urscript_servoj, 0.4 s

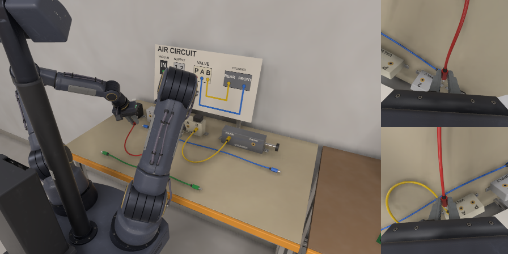R joints -26 28 1 108 -48 36 84, 497 -56 84, 44 5 -89, 36 90 23, 14. L joints 41 31 63 113 -70 51 79, 497 189 81, 44 -6 -90, -36 90 -23, 14. Torso joints 503. Base. Camera -334 -563 728, 75 40 -53, 47 -89 -1
servoj([-0.4458, 0.4842, 0.0244, 1.8783, -0.8341, 0.6339, 1.4653]) # right
rq_move(222) # right
servoj([0.7222, 0.5363, 1.0994, 1.9655, -1.2210, 0.8868, 1.3865]) # left
rq_move(222) # left
set_torso([0.503])
set_base([0.000, 0.000, 0.0000])

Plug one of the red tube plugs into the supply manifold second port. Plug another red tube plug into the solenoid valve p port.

servoj([-0.2782, 0.6804, 0.1999, 1.6393, -0.7280, 0.5732, 1.0605]) # right
rq_move(254) # right
servoj([0.6550, 0.7738, 1.1017, 1.7453, -1.2032, 0.8873, 1.0113]) # left
rq_move(254) # left
set_base([0.000, 0.000, -0.0001])
